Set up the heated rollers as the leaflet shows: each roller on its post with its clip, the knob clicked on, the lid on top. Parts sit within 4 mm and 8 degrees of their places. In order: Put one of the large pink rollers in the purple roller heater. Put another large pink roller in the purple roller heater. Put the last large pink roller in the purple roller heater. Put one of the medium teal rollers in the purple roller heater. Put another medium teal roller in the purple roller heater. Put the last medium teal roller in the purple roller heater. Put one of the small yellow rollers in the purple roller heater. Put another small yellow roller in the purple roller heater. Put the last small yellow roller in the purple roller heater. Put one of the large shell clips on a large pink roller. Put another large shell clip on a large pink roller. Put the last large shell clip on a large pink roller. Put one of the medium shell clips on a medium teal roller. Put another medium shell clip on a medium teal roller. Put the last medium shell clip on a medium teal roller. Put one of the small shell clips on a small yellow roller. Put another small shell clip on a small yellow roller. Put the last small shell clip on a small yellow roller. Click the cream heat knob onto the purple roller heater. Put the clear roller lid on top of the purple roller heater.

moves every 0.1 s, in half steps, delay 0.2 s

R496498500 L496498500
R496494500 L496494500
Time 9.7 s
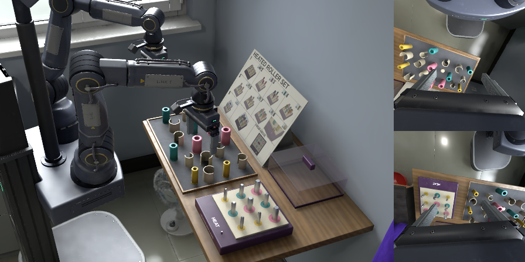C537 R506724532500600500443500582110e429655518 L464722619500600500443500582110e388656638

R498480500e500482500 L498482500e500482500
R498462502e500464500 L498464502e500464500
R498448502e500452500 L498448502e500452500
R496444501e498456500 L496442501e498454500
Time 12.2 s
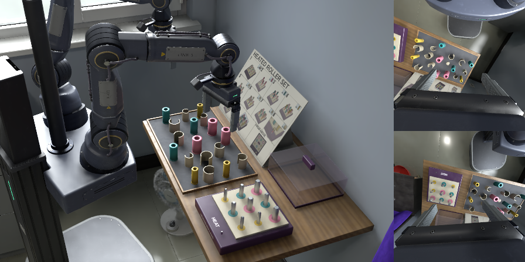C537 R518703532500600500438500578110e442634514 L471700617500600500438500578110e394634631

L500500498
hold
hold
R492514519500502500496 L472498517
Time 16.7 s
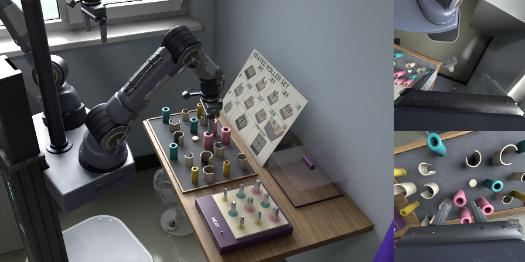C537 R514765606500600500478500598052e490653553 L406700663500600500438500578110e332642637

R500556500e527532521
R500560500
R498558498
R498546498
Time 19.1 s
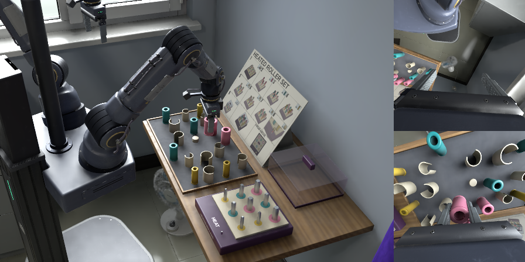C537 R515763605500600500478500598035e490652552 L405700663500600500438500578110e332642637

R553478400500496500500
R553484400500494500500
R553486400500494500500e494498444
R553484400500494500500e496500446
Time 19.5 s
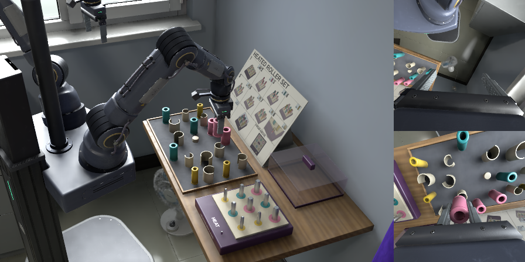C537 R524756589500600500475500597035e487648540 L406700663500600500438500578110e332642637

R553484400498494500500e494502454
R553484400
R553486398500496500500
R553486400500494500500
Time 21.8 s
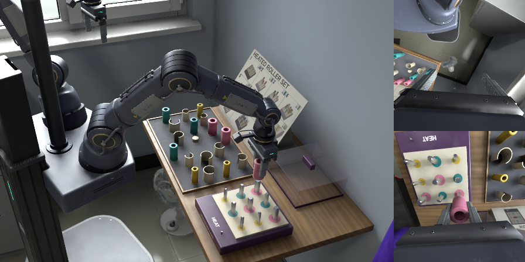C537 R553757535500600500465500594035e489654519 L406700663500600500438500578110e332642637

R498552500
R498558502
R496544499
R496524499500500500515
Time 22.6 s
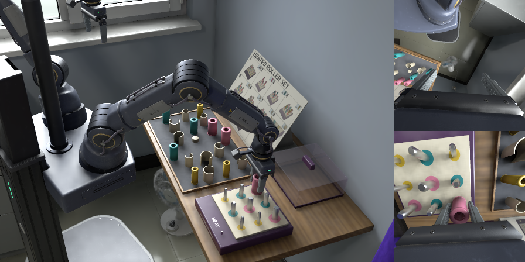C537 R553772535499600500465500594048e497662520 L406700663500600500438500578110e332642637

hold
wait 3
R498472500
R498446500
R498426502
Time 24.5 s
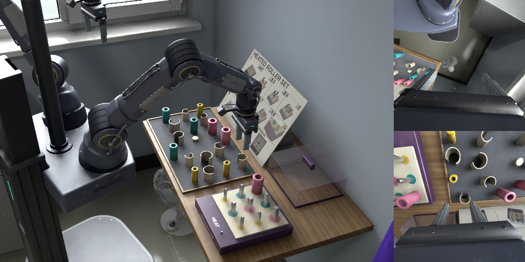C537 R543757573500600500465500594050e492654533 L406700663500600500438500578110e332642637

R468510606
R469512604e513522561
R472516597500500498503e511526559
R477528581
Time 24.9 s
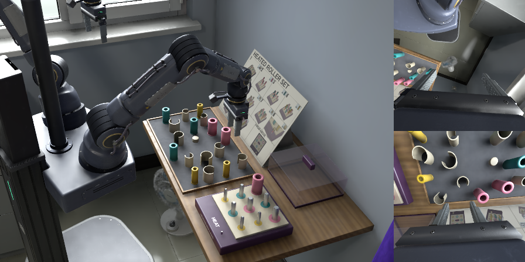C537 R536760597499600500465500594050e495656546 L406700663500600500438500578110e332642637

R481534560
R488530530
R496520511
hold
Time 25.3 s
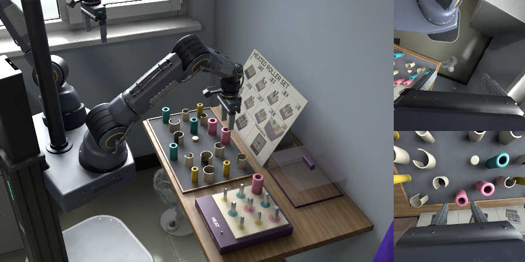C537 R532766613500600500465500594053e497662557 L406700663500600500438500578110e332642637

R500502498
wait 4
R499500496
hold
R500498498
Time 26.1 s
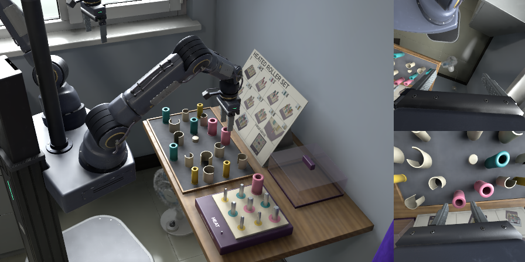C537 R532768613500600500465500594053e498663559 L406700663500600500438500578110e332642637

hold
hold
R498522498
R498546498
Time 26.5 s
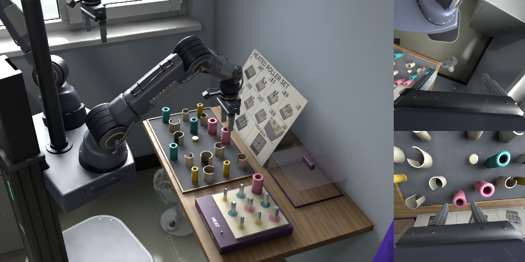C537 R532768613500600500465500594053e498663559 L406700663500600500438500578110e332642637

R498562498
R500558500
R498542500
R498520498500500500476
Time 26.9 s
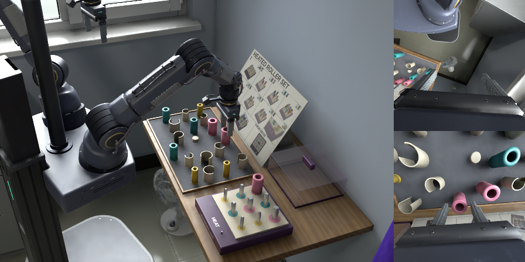C537 R532775613500600500465500594053e500667561 L406700663500600500438500578110e332642637

R498506498
R500502498
hold
hold
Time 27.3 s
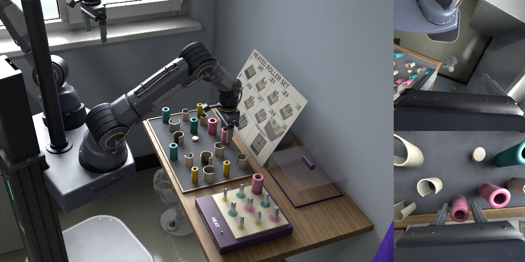C537 R532782613500600500465500594053e501671563 L406700663500600500438500578110e332642637

R498500500
hold
hold
R498500500502500500490
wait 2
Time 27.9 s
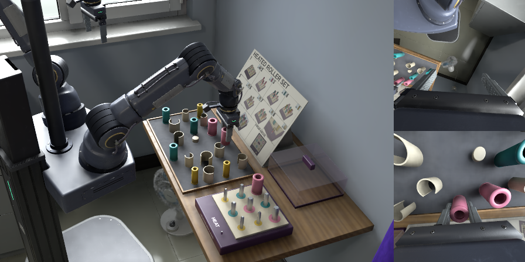C537 R532782613500600500465500594036e501671563 L406700663500600500438500578110e332642637

R498474500500500500500
R498444500
R500412498
R499400496
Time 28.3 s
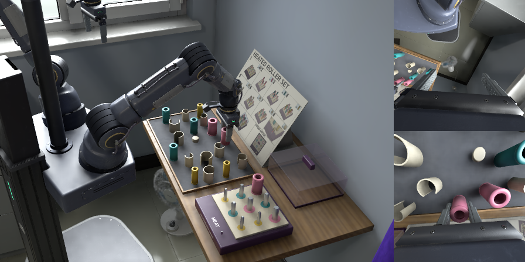C537 R532781613500600500465500594036e501670563 L406700663500600500438500578110e332642637

R503404482
R509416465
R518436434
R527456411e490474433
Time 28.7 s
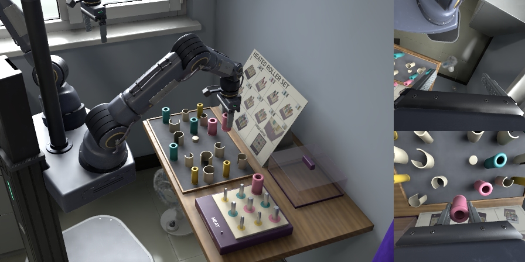C537 R532762612500600500465500594036e496660557 L405700663500600500438500578110e332642637

R529472398
R532482392
R533490390
R533492390
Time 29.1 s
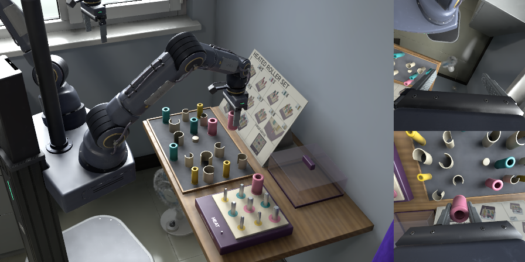C537 R537752596500600500465500594036e493654544 L406700663500600500438500578110e332642637

R530494392
R530494394
R530494392
R533494390
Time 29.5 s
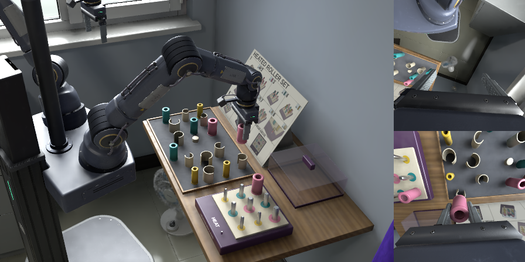C537 R543751577500600501465499594036e490652533 L406700663500600500438500578110e332642637

R530494394
R530494394
R532492392
R533494390
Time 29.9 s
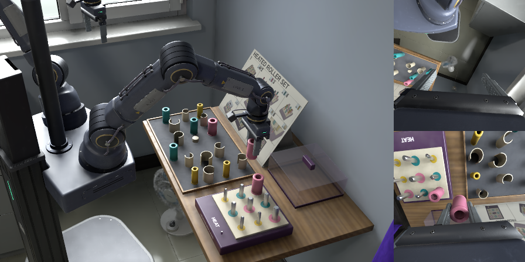C537 R550750552500600500465499594036e488651525 L406700663500600500438500578110e332642637

R530494394
R530494394
R530496394e511524463
R529502396
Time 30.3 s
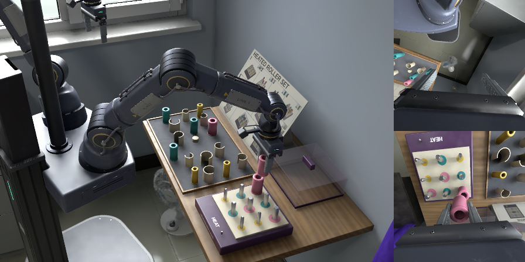C537 R557749530500600501465499594036e489654518 L406700663500600500438500578110e332642637

R522516413
R516524438
R509526465
R503518486
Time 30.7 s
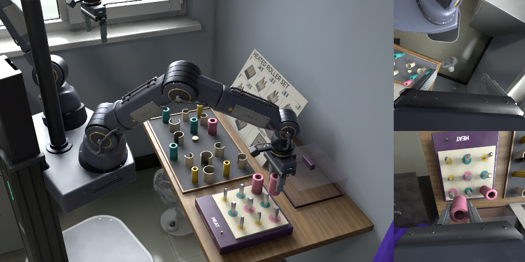C537 R563750510500600501465499594036e492659511 L406700663500600500438500578110e332641637

hold
hold
R498498502
hold
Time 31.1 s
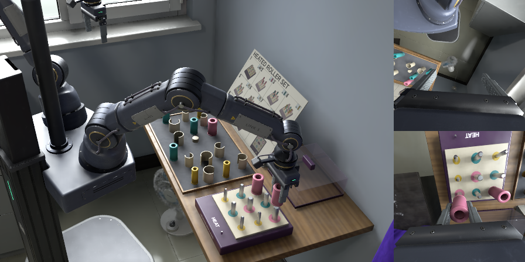C537 R565754505500600500465500594036e494662510 L406700663500600500438500578110e332641637

hold
hold
hold
R496498501
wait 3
R500514500
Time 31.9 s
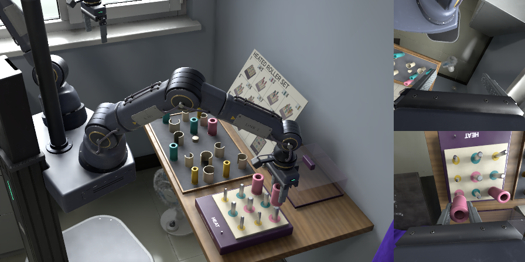C537 R564754505500600500465500594036e494662510 L406700663500600500438500578110e332641637

R502532500
R500544500
R500546500
R498554500
R498558500
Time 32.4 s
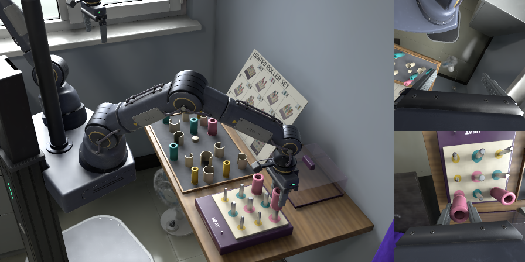C537 R565760505500600500465500594036e496665510 L406700663500600500438500578110e332641637

R496546499
R496524499500500500514
R498508500
R498502502
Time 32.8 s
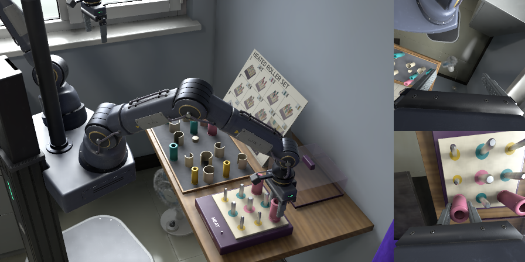C537 R565771505500600500465500594036e499670509 L406700663500600500438500578110e332641637

hold
hold
hold
hold
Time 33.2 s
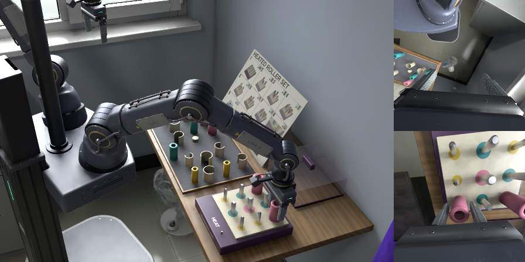C537 R565772505500600500465500594050e500671509 L406700663500600500438500578110e332641637

hold
R498472500
R498444500
R497424504
R492426511
R483440536
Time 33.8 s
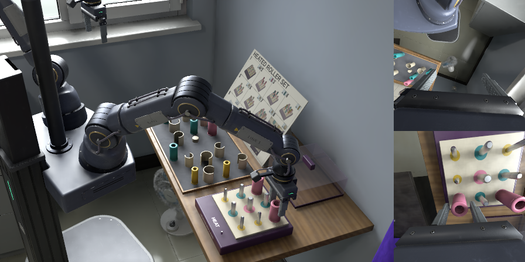C537 R565765505500600500465500594050e498668509 L406700663500600500438500578110e332641637

R474462564
R465480589
R461494599
R458502604
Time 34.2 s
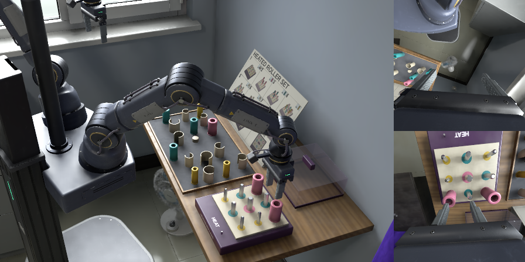C537 R562755514500600500465500594050e493660512 L406700663500600500438500578110e332641637

R458506606e489482526
R458504604
R458504606
R458504606
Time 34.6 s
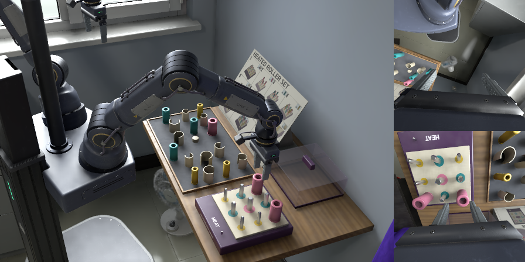C537 R554756536500600500465500594050e490655519 L406700663500600500438500578110e332642637

R458506606
R458506604
R458504606
R459504602
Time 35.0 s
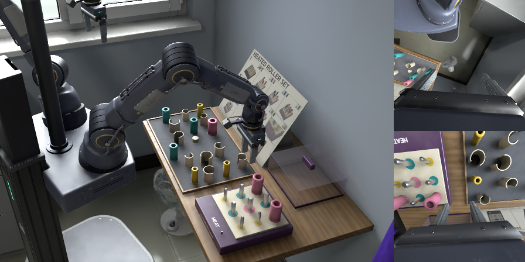C537 R545757558500600500465500594050e490652526 L406700663500600500438500578110e332642637

R458504604
R458506604
R460506606
R460504605e510512555
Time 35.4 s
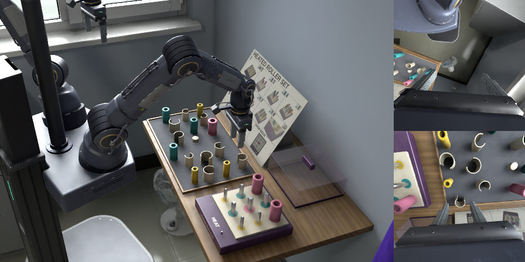C537 R537758579500600500465500594050e491652536 L406700663500600500438500578110e332642637

R458504606e510514557
R459504602
R458506604
R461508601
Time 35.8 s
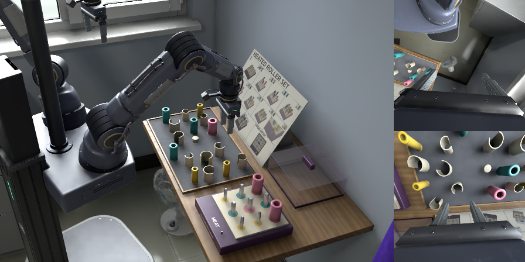C537 R529760601500600500465500594050e493654547 L406700663500600500438500578110e332642637

R461512601500500500503
R469522582
R475532558
R486532532502500498500
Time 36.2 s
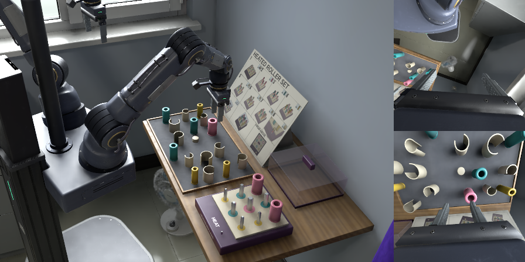C537 R521762622500600499465500594050e493659562 L406700663500600500438500578110e332642637

R494522513502500498503
R498510500502500500503
R498502498500500500503
hold
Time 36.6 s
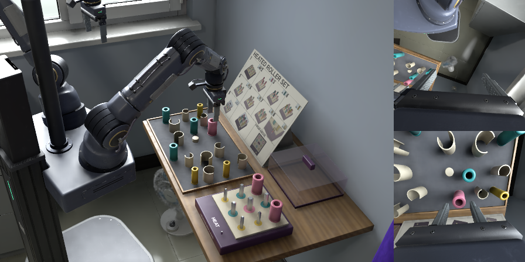C537 R519768628500600500465500594050e493663569 L406700663500600500438500578110e332642637

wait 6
R500500498
R501500496
hold
hold
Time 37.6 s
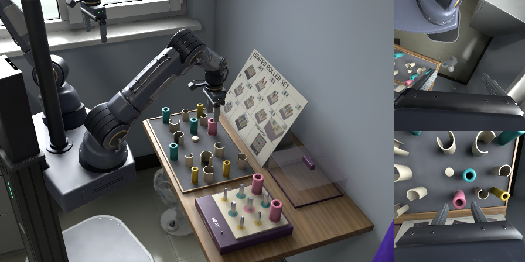C537 R519768628500600500465500594053e493663570 L406700663500600500438500578110e332642637

hold
R498522500
R498546498
R500560498
R500556498
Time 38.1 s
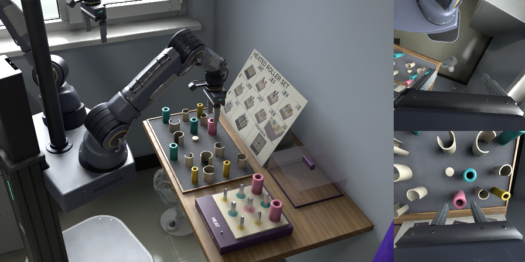C537 R519768628500600500465500594053e494664570 L406700663500600500438500578110e332642637

R500542498
R498522498502498500476
R498506500
R498502500
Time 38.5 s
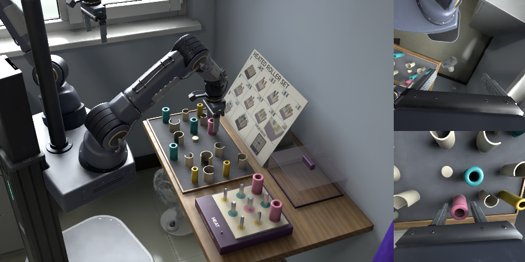C537 R519781628500600500465500594053e496670574 L406700663500600500438500578110e332642637

hold
hold
hold
hold
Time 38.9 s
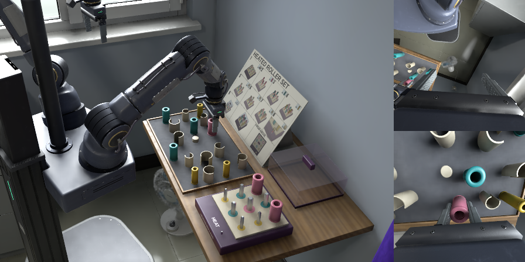C537 R519782628500600500465500594035e497670574 L405700663500600500438500578110e332642637

R498472498500500500490
R498442498e492472478
R498414500e485460469
R501402496
R503408482
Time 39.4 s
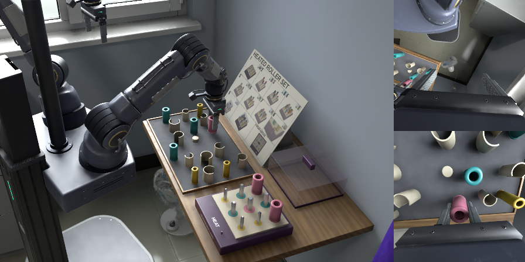C537 R519777628500600500465500593035e496667572 L406700663500600500438500578110e332642637

R509424461
R515448430
R522462404
R525478389
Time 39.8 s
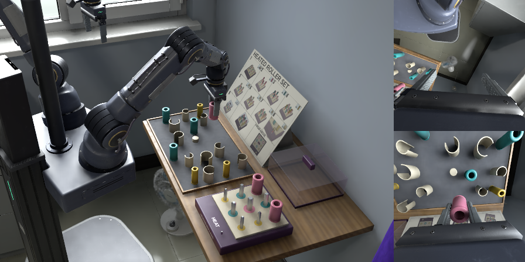C537 R520759624500600500465500593035e492658564 L405700663500600500438500578110e332642637

R525486385
R525492389
R525492387
R524492391
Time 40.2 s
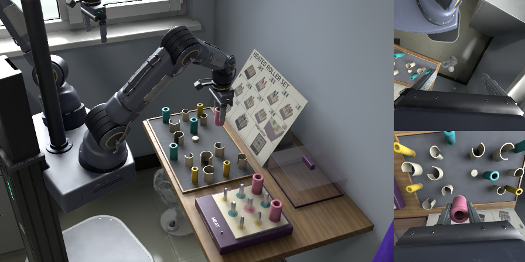C537 R525753604500600501464499593035e489651549 L406700663500600500438500578110e332642637

R525490389
R525490387
R525490387
R525490387
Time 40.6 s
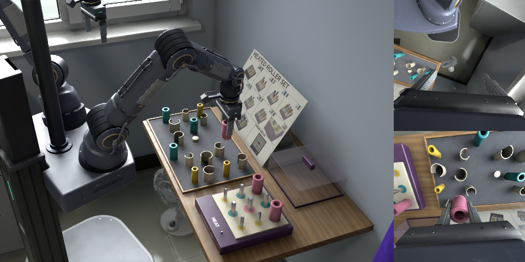C537 R530752581500600501464499593035e485648535 L406700663500600500438500578110e332642637

R525490387
R525492387
R525492389
R525490389
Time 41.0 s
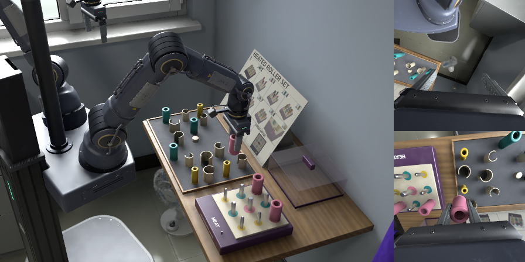C537 R535750558500600501464499593035e481645526 L406700663500600500438500578110e332642637

R525490389
R524494391e498508467
R522500392
R519512410
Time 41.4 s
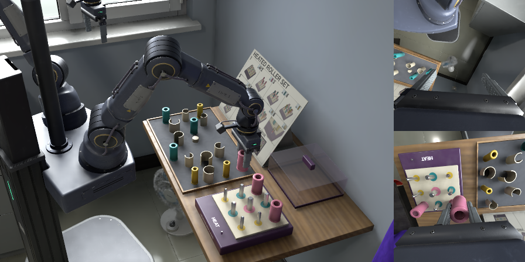C537 R541749535500600501464499593035e479645519 L406700663500600500438500578110e332642637

R515524432
R507526463
R503518484
R498508498
